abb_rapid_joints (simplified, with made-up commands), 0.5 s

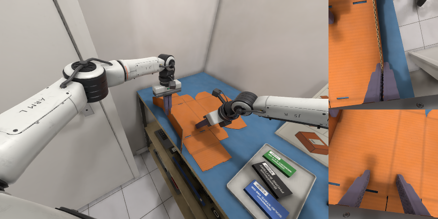R joints 98 25 -119 86 -92 38 23, 598 -57 869, 37 32 -87, 66 -75 1, 59. L joints 91 11 -103 41 -74 84 -111, 608 134 893, -7 -8 -99, -64 77 -1, 3. Torso joints 357. Base. Camera 149 23 1333, 72 21 -67, 28 -96 0
T_ROB_R: MoveAbsJ [98.4,25.4,-118.7,86.0,-92.0,38.1,22.6], v10, fine, tool0;
T_ROB_R: g_MoveTo 59.2;
T_ROB_L: MoveAbsJ [91.3,11.4,-102.5,41.4,-73.9,84.4,-111.4], v10, fine, tool0;
T_ROB_L: g_MoveTo 2.8;
Set_torso [356.8];
Set_base [0.0,0.0,0.0];

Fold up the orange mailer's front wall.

T_ROB_R: MoveAbsJ [108.2,27.4,-117.4,91.2,-85.9,47.1,34.7], v200, fine, tool0;
T_ROB_R: g_MoveTo 60.2;
T_ROB_L: MoveAbsJ [91.6,12.0,-102.2,42.1,-73.3,84.9,-109.4], v10, fine, tool0;
T_ROB_L: g_MoveTo 0.5;
Set_base [0.1,0.0,0.0];
